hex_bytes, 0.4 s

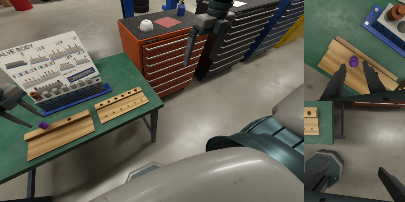R 211 294 448, 0 100 0, 92 0 39, 128. L -528 459 236, -1 100 0, 29 0 96, 44. Base. Camera 582, 0 80 60, 100 0 0

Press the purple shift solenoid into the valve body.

8048008028008008000007F17E78EB800800800A86800800800
